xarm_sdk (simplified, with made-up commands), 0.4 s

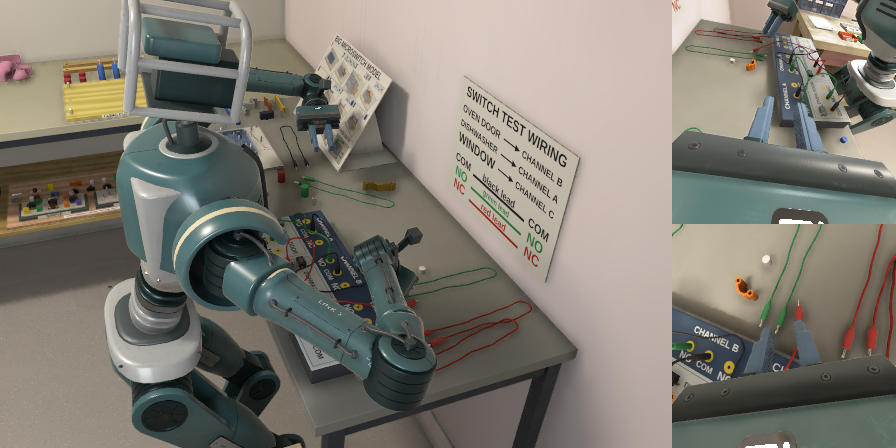R 400 -121 902, 48 41 -78, 54 -83 -11, 27. L 401 332 997, -17 -92 -35, -98 18 0, 27. Base. Camera -98 -1016 1750, 31 76 -57, 93 -35 3
right.set_servo_cartesian([400.1, -121.2, 902.0, -172.1, -38.4, 28.0])
right.set_gripper_position(205)
left.set_servo_cartesian([401.5, 332.2, 996.6, -179.9, -69.3, -100.4])
left.set_gripper_position(205)
base.move(0.0, 0.0, 0.0)

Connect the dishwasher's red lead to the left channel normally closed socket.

right.set_servo_cartesian([414.4, -134.8, 875.1, -180.3, -39.7, 33.6])
left.set_servo_cartesian([401.3, 332.2, 996.6, -179.9, -69.3, -100.4])
